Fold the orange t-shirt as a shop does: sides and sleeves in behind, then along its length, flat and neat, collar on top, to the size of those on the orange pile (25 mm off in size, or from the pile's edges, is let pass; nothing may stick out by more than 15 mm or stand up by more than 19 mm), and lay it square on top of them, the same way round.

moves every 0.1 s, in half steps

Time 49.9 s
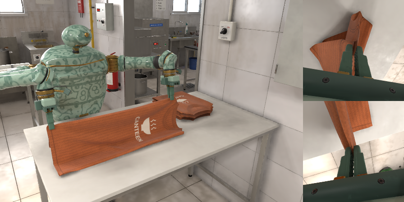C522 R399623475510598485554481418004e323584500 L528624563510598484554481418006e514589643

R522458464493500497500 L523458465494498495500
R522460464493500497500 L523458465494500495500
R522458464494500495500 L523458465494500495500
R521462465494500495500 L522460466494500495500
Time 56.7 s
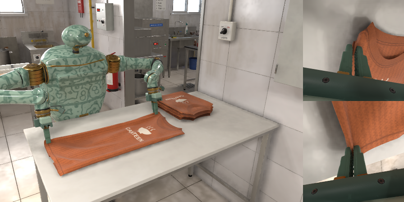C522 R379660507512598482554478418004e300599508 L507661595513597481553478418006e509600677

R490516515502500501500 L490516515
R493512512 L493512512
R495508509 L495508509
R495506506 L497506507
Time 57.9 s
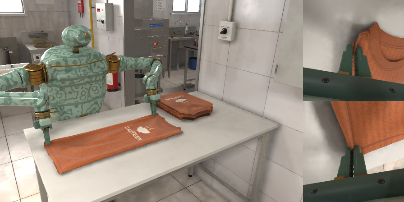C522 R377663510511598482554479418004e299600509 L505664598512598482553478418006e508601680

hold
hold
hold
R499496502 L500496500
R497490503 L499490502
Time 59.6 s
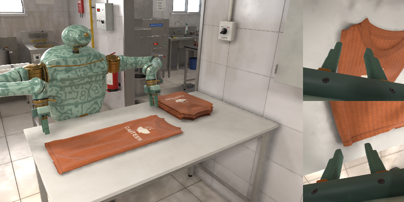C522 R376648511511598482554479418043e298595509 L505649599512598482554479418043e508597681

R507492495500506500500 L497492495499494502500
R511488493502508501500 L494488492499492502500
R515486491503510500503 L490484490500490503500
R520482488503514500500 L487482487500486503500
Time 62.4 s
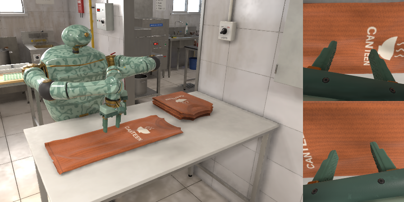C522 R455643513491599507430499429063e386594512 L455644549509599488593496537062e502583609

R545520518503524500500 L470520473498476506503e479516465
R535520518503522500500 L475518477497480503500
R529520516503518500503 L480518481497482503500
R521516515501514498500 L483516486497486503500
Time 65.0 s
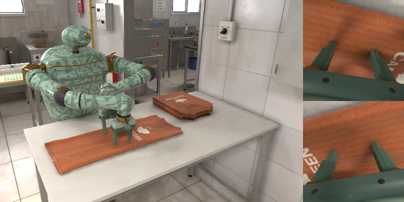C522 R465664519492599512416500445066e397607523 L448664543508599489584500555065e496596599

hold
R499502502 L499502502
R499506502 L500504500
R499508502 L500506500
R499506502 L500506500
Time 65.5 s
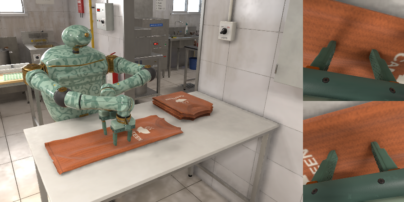C522 R465665519492599512416500445066e397607523 L448665543507599489584500555065e496597599

R499506502 L500506500
R499506502 L500506500
R499506502 L500506500
R499506502 L500506500
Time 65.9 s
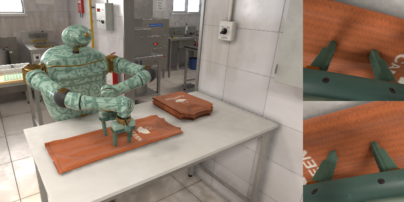C522 R465666519492599512416500445066e397608523 L448666542507599489584500555065e496598599

R499506502 L500506500
R499506502 L500506500
hold
L500506500
hold
hold
R499506502
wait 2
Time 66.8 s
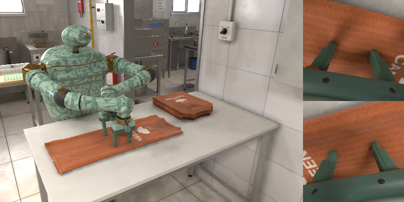C522 R465666519493599512416500445066e397608523 L448667542508599489584500555065e495598599

R499506502502500501492 L500504500500500500492
hold
L500506500
hold
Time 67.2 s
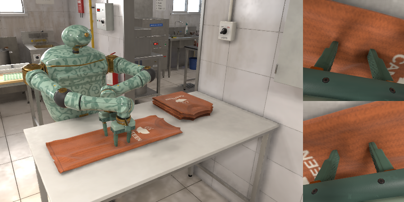C522 R465666519492599512416500445058e397608523 L448667542508599489584500555058e495598598

R499506502500500500493 L500506500500500500493
hold
hold
hold
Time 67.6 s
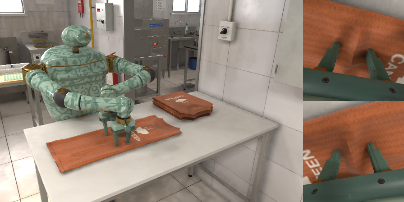C522 R465666519493599512416500445051e397608523 L448667542508599489584500555051e495598598

R497506500502500501493 L500504500500500500493
hold
L500506500
hold
R500506500499502502493 L500506500500500500493
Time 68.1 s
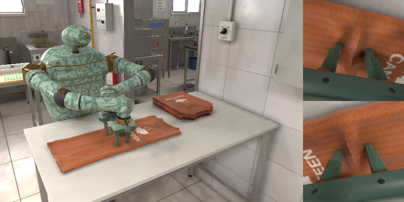C522 R465666519493599512416501445045e397608523 L448667542508599488584500555045e495598598

hold
R500506500500500500500 L502506501
hold
R497506500500500500493 L500506500500500500493
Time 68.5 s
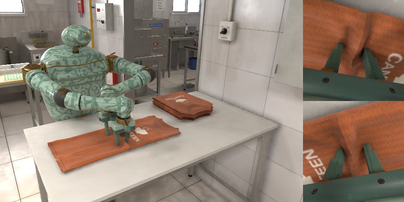C522 R465666519493599512416500446038e397608523 L448667542508599488584500555038e495598599

hold
hold
R500508500
R500508500502500501493 L502506501500500500493
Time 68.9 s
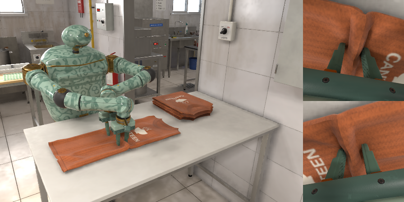C522 R465666519493599512416500446032e397608523 L448667542508599488584500555032e495598598

hold
R498506499
hold
R498506499500500500492 L500506500500500500493
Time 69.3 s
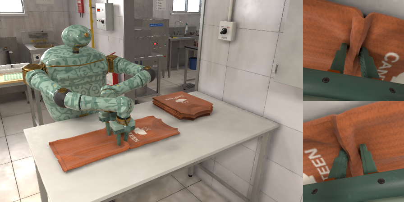C522 R465666519493599512416500446019e397608523 L448667542508599488584500555019e496598599

hold
hold
R499508502
R499508502500500500493 L500506500500500500492
R500506500
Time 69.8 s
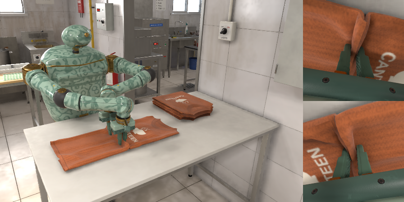C522 R465666519493599512416500446014e397608523 L448667542508599488584500555012e496598599

hold
hold
R500508500502500501493 L500506500502500501495
hold
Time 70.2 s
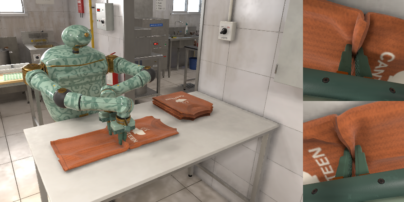C522 R465666519493599512416501446008e397608523 L448667542507599488584500555008e496598599

R497506500
hold
hold
R500506500
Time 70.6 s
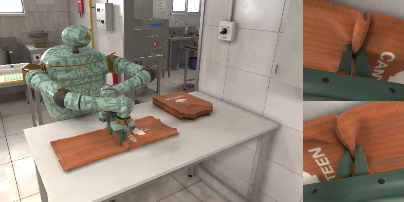C522 R465666519493599512416501446008e397608523 L448667542507599489584500555008e496598599

hold
hold
hold
R498508499
hold
hold
L500508500
R498506499
L502506501
hold
hold
L500506500
hold
hold
R498508499
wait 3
L500508500
R500506500
L500506500
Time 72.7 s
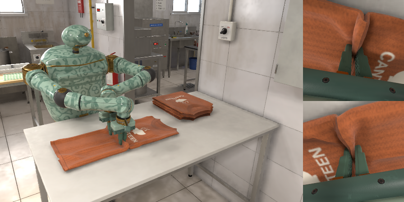C522 R465666519493599512416501446008e397608523 L448667542507599488584500555008e496598599

hold
R497508500
hold
R498506499
hold
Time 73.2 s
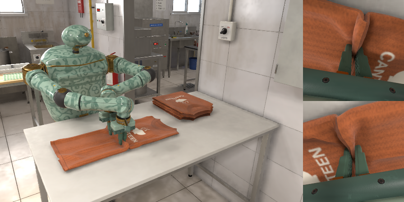C522 R465666519493599512416501446008e397608523 L448667542507599489584500555008e496598599

hold
hold
hold
hold
R500508500
hold
hold
hold
R498506499
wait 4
R497508500
hold
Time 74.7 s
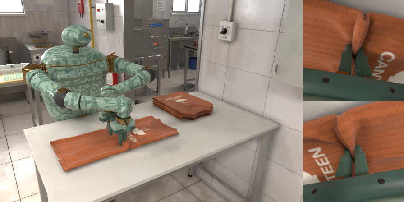C522 R465666519493599512416501446008e397608523 L448667542507599489584500555008e496598599

hold
R500506500
hold
hold
R498508499
hold
hold
hold
R498506499
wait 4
R495504496499498502500 L502500501498500499500
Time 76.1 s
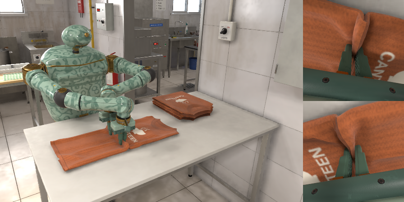C522 R465666519493599512416501446008e397608523 L448667542507599489584500555008e496598599

R492498494 L500492503
R489486494 L497482500
R491474495 L493472497
R488464496 L489464494
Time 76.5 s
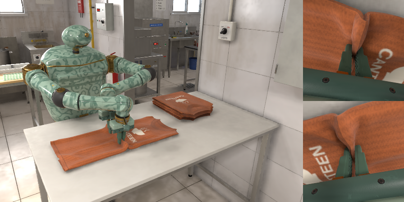C522 R463664518492599512416500445007e396607521 L448664542508599488584500555008e496596598

R488458493 L488456493
R488454493 L485454493
R488456493 L485456493
R487456494 L488456493
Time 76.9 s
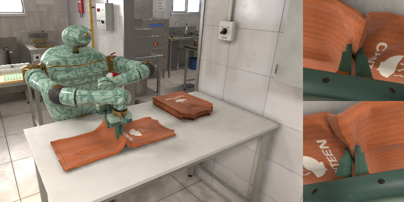C522 R461655516492599512416500445007e393602518 L445655540508599488584500555008e494589597

R487456494 L488456493
R488456493 L487456494
R489456494 L487456494
R489460494 L489460494
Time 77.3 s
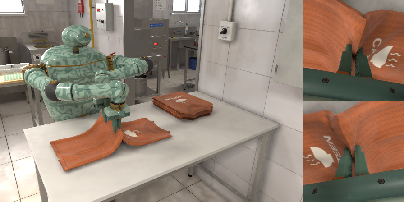C522 R459645515492599512416500445007e391596515 L443645539508599488584500555008e491582595

R491466495 L491466495
R491478498 L493476497
R496484499 L494484498
R497492500 L497492500
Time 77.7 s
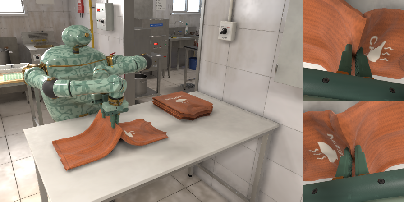C522 R457640514492599512417500445007e390593514 L441640538508599488584500555008e490579595

hold
hold
hold
hold
R497494500498500499500 L497494500
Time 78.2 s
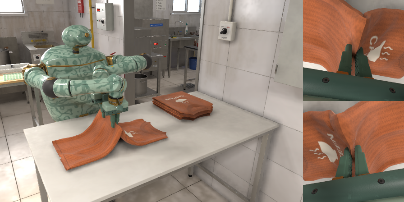C522 R457640514492599512417500445007e390593514 L441640538508599488584500555008e490578595

R494488498 L494490498
R491478495 L491482495
R489472494 L489474494
R488466493 L487466494
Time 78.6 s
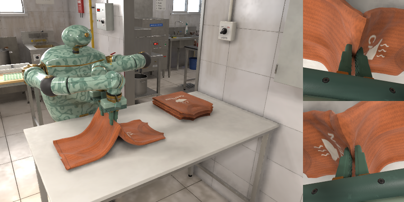C522 R456635512492599511416500445007e388590513 L440635537508599488584500555008e488576594

R484460492 L484458492
R481454492 L480454489
R480452489 L479452488
R480450489 L479452488e478476492
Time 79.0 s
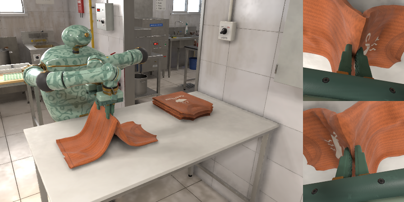C522 R452626510492599511417500445007e385584512 L436626534508599488584500555008e484570592

R480452489 L480452489e478478492
R480452489 L480452489
R480452489 L480452489500502500500
R480452489 L480452489
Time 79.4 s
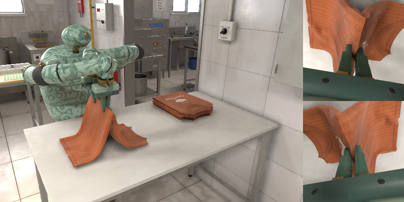C522 R448616508492599511417500445007e382578511 L432616532508599488584500554008e479565591

R480452489 L480452489500500500500
R482452490 L480452489
R481456492 L482456490
R484462492 L485462493
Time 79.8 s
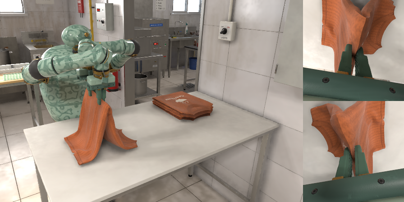C522 R444607505492599511417500445007e379571512 L428607529508599488584500555008e473559590

R487470494e494490501 L487470494
R493478497e496494502 L491478495
R494486498 L495484496
hold
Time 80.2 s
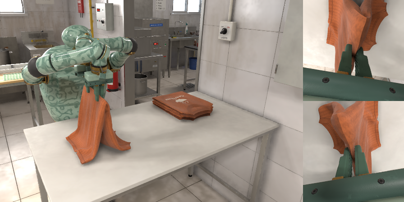C522 R443603504492599511417500445007e378569512 L427603528508599488584500555008e469557590

hold
R500498500
R500498500 L499500502
hold
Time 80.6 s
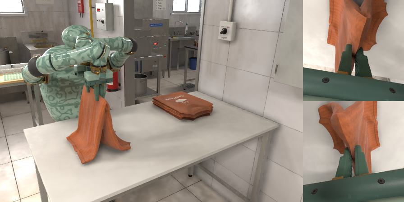C522 R443603504492599511417500445007e378568512 L427603528508599488584500555008e469556590

hold
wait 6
R497496500 L499494502
R496492499501502498500 L497490500
R496486499 L494484498
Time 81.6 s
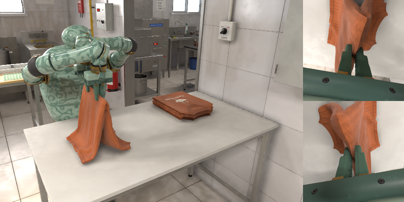C522 R442602504493599511416500445007e378568512 L427602528508599488584500555008e469556590

R493482499 L491482498
R493478499 L491478498
R491474498 L491474498
R490470497 L491470495
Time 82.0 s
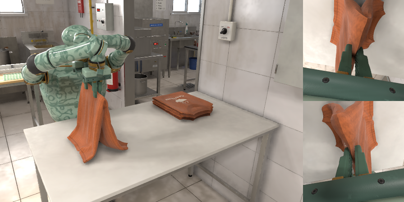C522 R441598503493599512416500446007e377565513 L425598527508599488584500555008e466554590

R490468497 L490468497
R491466495 L490466497
R491464495 L490464497500502500500
R490462497 L493462497
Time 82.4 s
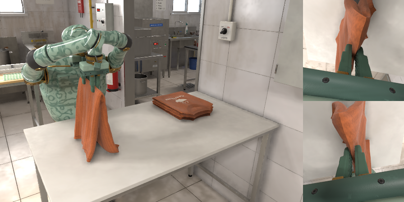C522 R439591502493599512416500446007e377560515 L423591526508599489584500554008e462551590

R490462497500502500500 L493462497501502498500
R491462498501502498500 L494464498
R493464497501502498500 L496466499
R494470498 L497470500501502498500
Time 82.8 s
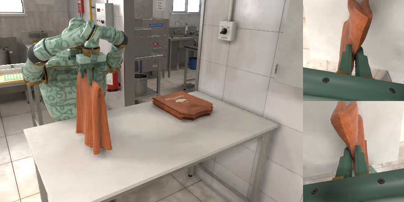C522 R437583501494599512415501447007e377555519 L422584525508599489584499554008e456548590

R497476500501504498500 L499474502500504497500
R500482500500506497500 L504482501500506497500e495500496
R503484497501510496500 L509484502503508497500e501508496
R507486495504514495500 L519488502504514495500e505508497
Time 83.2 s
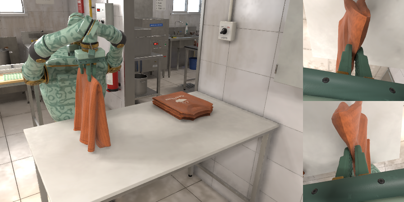C522 R437579500496599513413503450007e378553521 L423579525510599490587497550008e454547590

R508490496504518495500 L527490504502520494500e514508499
R511490496503524493500 L535490505502524491500e519506502
R514490496502526491500 L536492506503526490500e519506502
R512490494502528491500 L539490506503528490500
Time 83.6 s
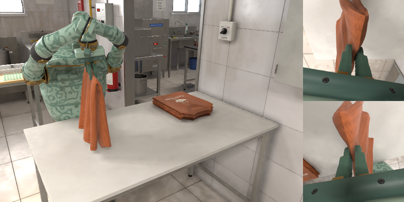C522 R440577499504599516407509465007e379554521 L430578526513599490593491535008e458549590

R514492496502528491500 L540492504503528490500
R515494497503526490500 L540492504503526490500
R514492499503524490500 L537494505502524491500
R511492499500522490500 L533494504502522491500
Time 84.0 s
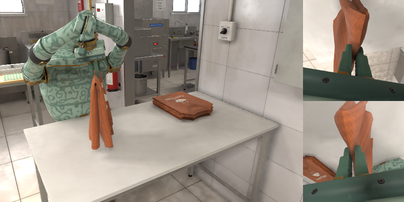C522 R443576498513598517403516484007e378556518 L438576527518598489597484516008e463550591

R512492502499522492500 L533492504500520490500e517496511
R512494502500522490500 L533492504500520490500e517494514
R513494503500520490500 L535494505500520490500e520496514
R515494504500520490500 L535496505500520490500e521498515
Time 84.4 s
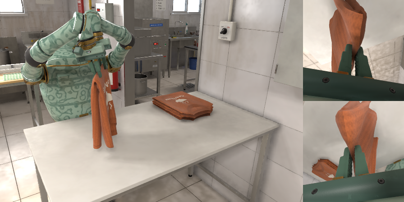C522 R446575498522596514403523499007e375558515 L445575527522597487597478501008e466550593

R515494504500520490500 L536494503500520490500e521500515
R513494506500520490500e486508489 L533494504499520492500e523500513
R513494506498520490500 L533494504498520490500e526500516
R515494507498520490500 L535494505499520489500
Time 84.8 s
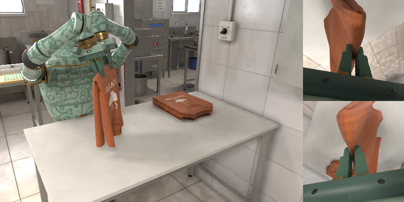C522 R449574499531595510405529513007e373560513 L453574527527595482595471487008e471549596

R515494507498520490500 L536494503499520489500
R516494505498520490500 L537494502498520490500
R516494505498520490500 L536496503498520490500
R518494507498520490500 L536494503498520490500e526506516
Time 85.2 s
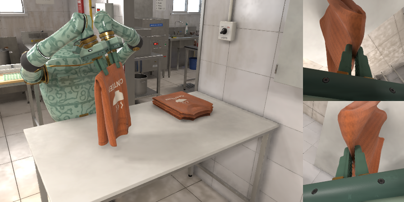C522 R452573500538592503410536526007e372563511 L460573528530593477590464474008e477552598

R516494508498520490500 L536494501498518490500e525506517
R516494505498520490500 L534492499495518491500
R516492505495518491500 L534492499495520491500
R518492507495518491500 L536492501495520491500
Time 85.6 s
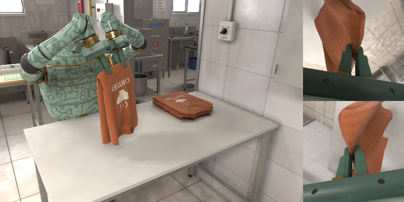C522 R456572501544590495418543537007e372565510 L468572528532590470582458462008e483555601

R519492508495518491500 L537492499495518491500
R519492508495518491500 L537492499495518491500
R521492506495518491500 L535492498495518491500
R521492506495518491500 L535492498495518491500
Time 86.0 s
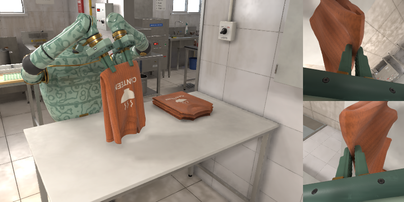C522 R460571503549586486426549546007e374565511 L476571527533586462574451453008e488560603

R519492508494518492500 L535492498495516491500
R519490508494520492500 L537492499495516491500
R522490508494520492500 L537492499494518492500
R522490508494518492500 L537492496494518492500
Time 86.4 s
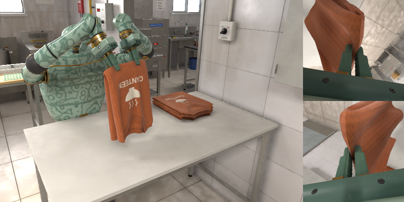C522 R465570504551582476436555554007e377565513 L483570526533583455564445447008e493566604

R522492508495518493500 L537492496494518492500e515538497
R521492506495518493500e513484516 L535492495495518493500
R523492506494518495500 L535492495495518493500
R522490508494516495500 L535490495492516494500
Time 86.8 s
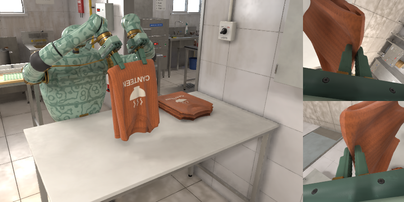C522 R470568505551579466446560559007e380562516 L491568525530580447554440441008e496573603

R524490509494516495500 L535492495494516495500
R525492507494518495500e521478528 L536492493494518495500
R525492507494518495500e516470531 L536492493494518495500
R523490506494518495500e518476532 L536492493494516495500
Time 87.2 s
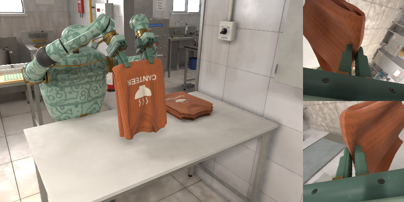C522 R476567507548576457456564563007e385558522 L499567523525576440545436437008e497579603

R523490506494516495500e528484533 L535490492494516495500
R525492505494516498500e531488538 L532492492494516495500
R525492505494516498500e531488541 L531492494495514496500
R521492506495514496500e528490536 L528492494495512496500
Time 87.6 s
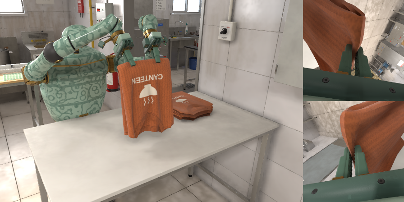C522 R481566508544573448465567565007e391555530 L506566522520574435536433435008e498582603

R519492505497512497500e524492537 L525492495495512496500
R516492503497510497500 L522494495497512497500
R516492505496510499500 L521494496497510497500
R515494504496510499500 L518492497496508499500
